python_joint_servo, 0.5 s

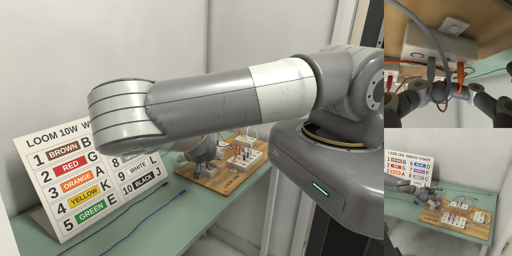R joints -4 92 -55 127 -22 -18 52, 155 -492 67, -36 -71 -61, 87 -49 4, 1, tips 0 -14 158, 30 93 177, 0 10 161, -30 94 177. Torso joints 850. Base. Camera 464 377 562, -27 -88 -38, -96 29 1
arm.servo_j([-0.068, 1.598, -0.961, 2.218, -0.391, -0.308, 0.904])
arm.gripper.move(0.001)
arm.move_thumb(0.000, -0.014, 0.158)
arm.move_index(0.030, 0.093, 0.177)
arm.move_middle(0.000, 0.010, 0.161)
arm.move_ring(-0.030, 0.094, 0.177)
torso.move(0.850)
base.move(0.000, 0.000, 0.000)

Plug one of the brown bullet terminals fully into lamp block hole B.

arm.servo_j([-0.069, 1.598, -0.954, 2.207, -0.393, -0.293, 0.903])
arm.gripper.move(0.000)
arm.move_thumb(0.000, -0.008, 0.155)
arm.move_index(0.030, 0.094, 0.176)
arm.move_middle(0.000, 0.000, 0.155)
arm.move_ring(-0.030, 0.094, 0.176)
